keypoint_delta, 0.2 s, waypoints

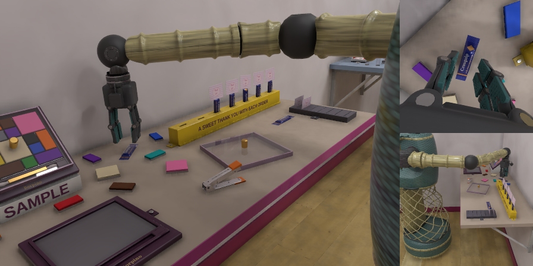R -226 334 908, 1 100 0, 100 -1 -9, 41. Base. Camera 388, -2 35 94, 100 5 0

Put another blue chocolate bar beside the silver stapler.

R500505500499499500499499500 B500500500
